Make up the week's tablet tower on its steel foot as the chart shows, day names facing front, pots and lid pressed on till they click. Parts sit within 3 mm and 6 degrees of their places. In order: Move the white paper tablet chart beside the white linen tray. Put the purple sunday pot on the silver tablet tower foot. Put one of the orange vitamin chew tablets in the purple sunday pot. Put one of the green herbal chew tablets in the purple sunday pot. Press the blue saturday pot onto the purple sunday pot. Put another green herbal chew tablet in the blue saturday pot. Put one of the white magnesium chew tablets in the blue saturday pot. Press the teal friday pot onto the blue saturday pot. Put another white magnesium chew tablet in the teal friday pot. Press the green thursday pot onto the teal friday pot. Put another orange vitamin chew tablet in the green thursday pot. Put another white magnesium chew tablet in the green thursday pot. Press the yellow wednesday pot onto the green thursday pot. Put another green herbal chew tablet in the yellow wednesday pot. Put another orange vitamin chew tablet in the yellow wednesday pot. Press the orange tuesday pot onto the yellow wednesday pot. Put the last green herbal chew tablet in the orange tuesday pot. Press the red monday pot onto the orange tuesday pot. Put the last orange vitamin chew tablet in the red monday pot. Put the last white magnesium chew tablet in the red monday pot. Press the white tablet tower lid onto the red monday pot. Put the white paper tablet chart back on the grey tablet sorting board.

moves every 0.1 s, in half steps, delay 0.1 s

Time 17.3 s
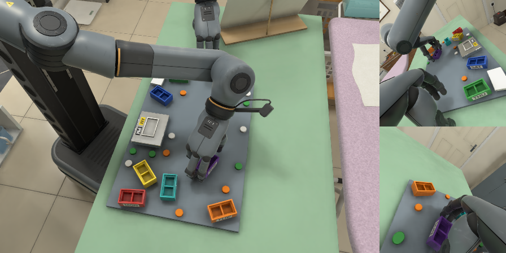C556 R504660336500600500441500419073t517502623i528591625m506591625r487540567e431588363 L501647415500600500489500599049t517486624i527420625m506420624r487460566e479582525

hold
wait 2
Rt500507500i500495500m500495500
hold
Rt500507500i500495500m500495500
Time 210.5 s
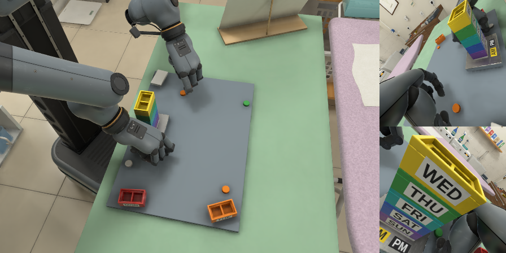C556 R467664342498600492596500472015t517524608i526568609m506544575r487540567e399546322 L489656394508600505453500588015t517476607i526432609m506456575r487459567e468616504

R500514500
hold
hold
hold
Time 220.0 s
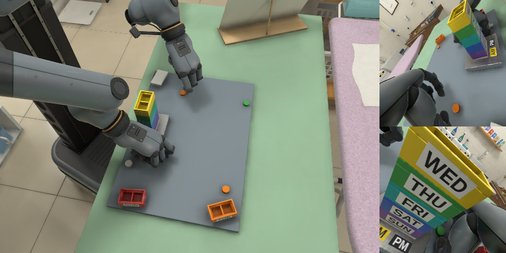C556 R467664342498600495596500471015t517524608i526568609m506544575r487540567e397547321 L489656394508600505453500588015t517476607i526432609m506456575r487459567e468616504

R498444501
R498464501e490466506
R502482499e499480505
Re498492501
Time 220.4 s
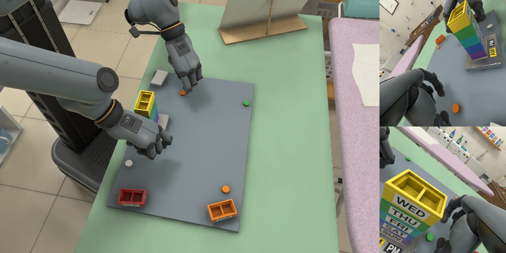C556 R466653342499600499596501471015t517524608i526568609m506544575r487540567e393538321 L488656394508600505453500588015t517476607i526432609m506456575r487459567e468616504

hold
hold
R501516502497500499500
R501534502493500500500
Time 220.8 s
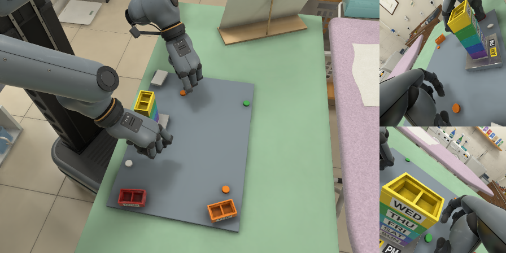C556 R467653342499600499596501471015t517524608i526568609m506544575r487540567e393537322 L488656394508600505453500588015t517476607i526432609m506456575r487459567e468616504

R501550502489500502500
R501554502490500503500
R499544503494500501500
R498528501496500500500
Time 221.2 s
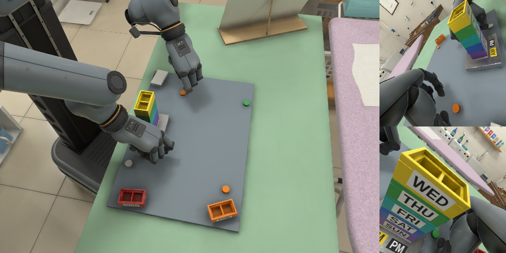C556 R467662342497600493596501471015t517524608i526568609m506544575r487540567e397545322 L488656394508600505453500588015t517476607i526432609m506456575r487459567e468616504

R500518500497500499500
R500514500
hold
hold
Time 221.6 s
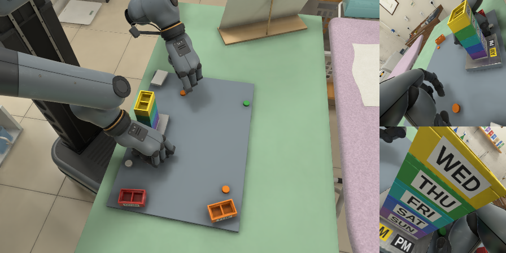C556 R467666342498600491596499472015t517524608i526568609m506544575r487540567e399549322 L488656394508600505453500588015t517476607i526432609m506456575r487459567e468616504

hold
R497494499504500500500
R497476499511500498500
R501450497512500497500e476456498
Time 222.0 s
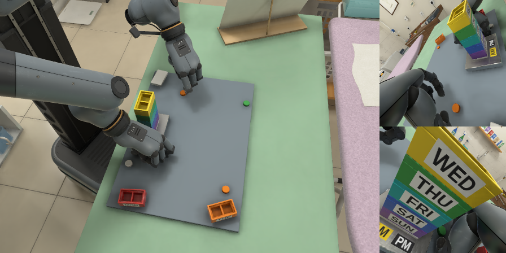C556 R467665342498600494596500471015t517524608i526568609m506544575r487540567e398548321 L488656394508600505453500588015t517476607i526432609m506456575r487459567e468616504

R499438498511500498500e476444503
R500446500506500499500e481454504
R501462502
R500482500
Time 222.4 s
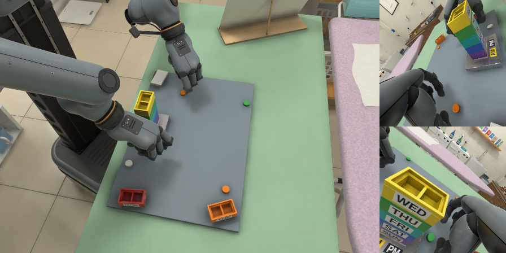C556 R467654342500600500596500471015t517524608i526568609m506544575r487540567e393539321 L488656394508600505453500588015t517476607i526432609m506456575r487459567e468616504

hold
hold
hold
R501516502496500500500
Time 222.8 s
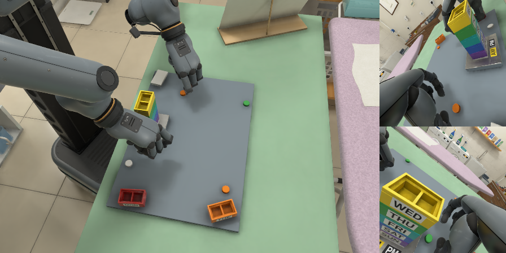C556 R467653342500600500596500471015t517524608i526568609m506544575r487540567e393537322 L488656394508600505453500588015t517476607i526432609m506456575r487459567e468616504

R501534502492500502500
R501548502490500503500
R500554500490500503500
R500544500492500502500
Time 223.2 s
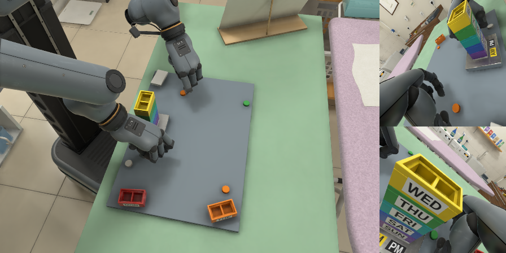C556 R467661342498600494596501471015t517524608i526568609m506544575r487540567e396542322 L488656394508600505453500588015t517476607i526432609m506456575r487459567e468616504

R498528501496500500500
R498518501497500499500
R498514501
hold
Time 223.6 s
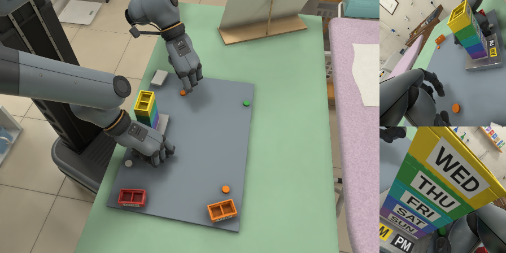C556 R467666342497600491596500471015t517524608i526568609m506544575r487540567e400548322 L488656394508600505453500588015t517476607i526432609m506456575r487459567e468616504

hold
hold
R499492498506500499500
R499476498511500498500
R499452498512500497500
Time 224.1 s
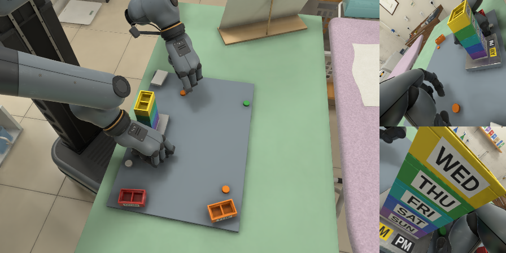C556 R467666342498600493596500471015t517524608i526568609m506544575r487540567e399548322 L488656394508600505453500588015t517476607i526432609m506456575r487459567e468616504

R497438499510500497500
R499446498506500499500e481454504
R500464500e492466507
R503482501e499482505
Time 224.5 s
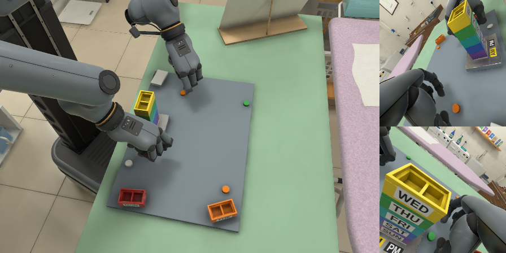C556 R467655342500600500596500471015t517524608i526568609m506544575r487540567e393539321 L488656394508600505453500588015t517476607i526432609m506456575r487459567e468616504

Re498494501
hold
hold
R498516501496500500500
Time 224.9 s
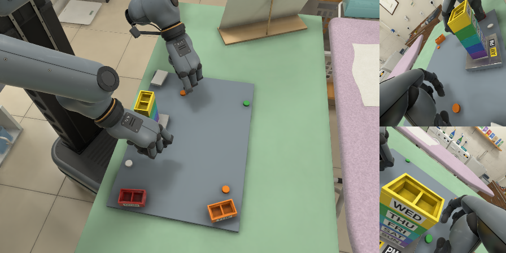C556 R467653342499600500596501471015t517524608i526568609m506544575r487540567e393537322 L489656394508600505453500588015t517476607i526432609m506456575r487459567e468616504

R499534503491500501500
R501548502489500502500
R500554500490500503500
R500544500492500502500
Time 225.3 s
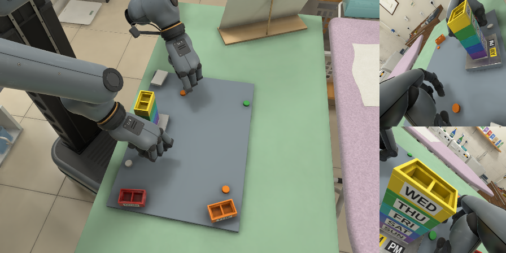C556 R467659342498600495596500472015t517524608i526568609m506544575r487540567e396542322 L488656394508600505453500588015t517476607i526432609m506456575r487459567e468616504

R498528501
R499518503497500499500
R498514501
hold
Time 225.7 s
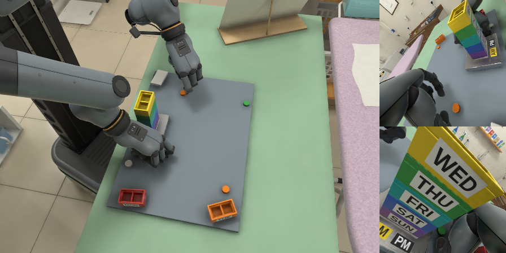C556 R467666342497600491596500471015t517524608i526568609m506544575r487540567e399548322 L488656394508600505453500588015t517476607i526432609m506456575r487459567e468616504

hold
hold
R499492498507500500500
R499476498511500498500e485474497
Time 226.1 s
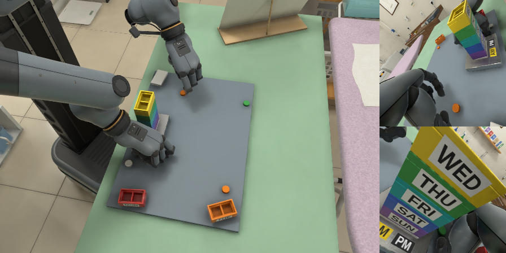C556 R467666342498600491596500472015t517525608i526568609m506544575r487540567e399548322 L488656394508600505453500588015t517476607i526432609m506456575r487459567e468616504

R499452498512500497500
R498438501512500497500e465456495
R499444498e464470494
R500462500e477480497
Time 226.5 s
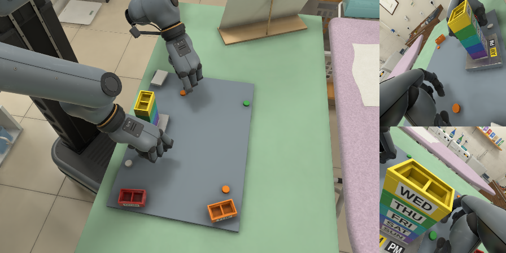C556 R467656342500600500596500471015t517524608i526568609m506544575r487540567e394541321 L488656394508600505453500588015t517476607i526432609m506456575r487459567e468616504

R502482499
hold
hold
hold
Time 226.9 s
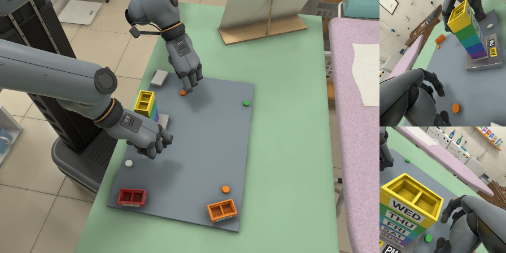C556 R467653342499600500596501471015t517524608i526568609m506544575r487540567e391538321 L489656394508600505453500588015t517476607i526432609m506456575r487459567e468616504

R499516503496500500500
R499534503492500502500
R499550503490500503500
R501554502489500502500
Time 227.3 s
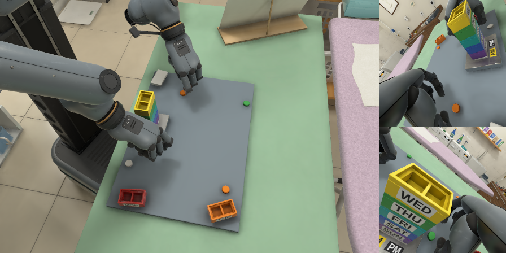C556 R467658342498600497596501471015t517524608i526568609m506544575r487540567e393541321 L488656394508600505453500588015t517476607i526432609m506456575r487459567e468616504

R501544502491500501500
R499528503
R498518501497500499500
R498514501
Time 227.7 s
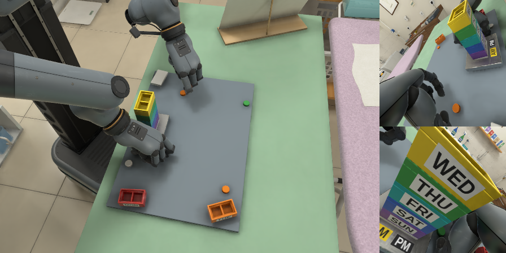C556 R467666343498600492596500471015t517524608i526568609m506544575r487540567e398549321 L488656394508600505453500588015t517476607i526432609m506456575r487459567e468616504

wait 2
R499508498
hold
R497506499
R497492499505500501500
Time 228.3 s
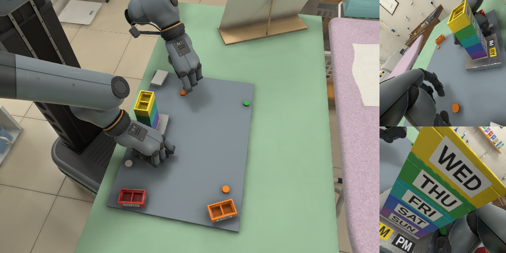C556 R467666343498600491596499472014t517525607i526568608m506544575r487540567e398550321 L488656395508600505453500588015t517476607i526432609m506456575r487459567e468616504

R499476498511500498500
R501452497512500497500
R499438498511500498500
R500444500506500499500
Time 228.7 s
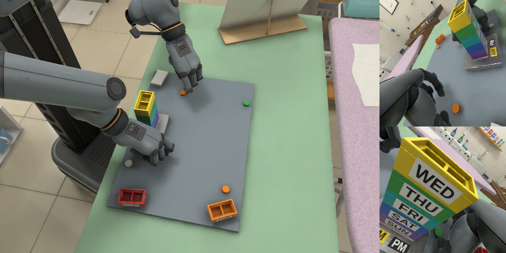C556 R467661342499600497596500472015t517524608i526568609m506544575r487540567e394545320 L489656394508600505453500588015t517476607i526432609m506456575r487459567e468616504

R498462501
R500482500
hold
hold
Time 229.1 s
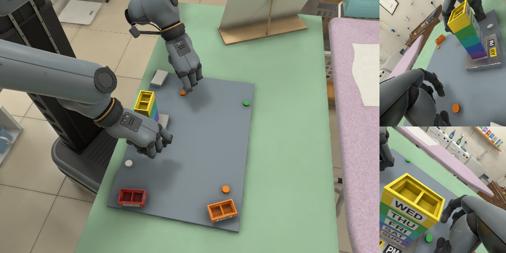C556 R467653343499600500596500471015t517524608i526568609m506544575r487540567e391539320 L488656394508600505453500588015t517476607i526432609m506456575r487459567e468616504

R500500500
R500502500
R501516502496500500500
R501534502492500502500
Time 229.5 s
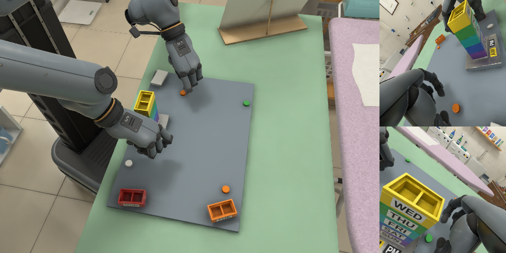C556 R467653342499600499596501471015t517524608i526568609m506544575r487540567e391539320 L488656394508600505453500588015t517476607i526432609m506456575r487459567e468616504

R500548500490500503500e530532503
R500554500489500502500e534536506
R499544503e523534503
R501528502496500500500
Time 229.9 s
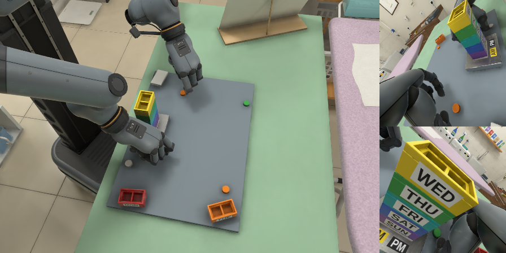C556 R467664342497600493596500472015t517524608i526568609m506544575r487540567e397545321 L489656394508600505453500588015t517476607i526432609m506456575r487459567e468616504

R500518500
R498514501
hold
hold
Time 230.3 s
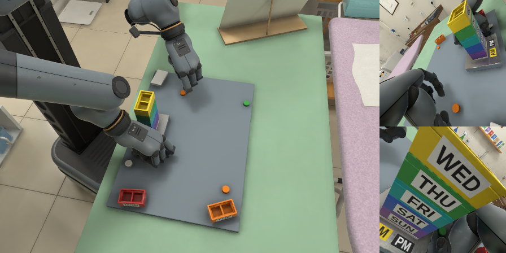C556 R467666342498600491596500472015t517525607i526568609m506544575r487540567e399549321 L488656394508600505453500588015t517476607i526432609m506456575r487459567e468616504

hold
R497494499504500500500
R499476498511500498500
R501450497512500497500
R500436500510500497500
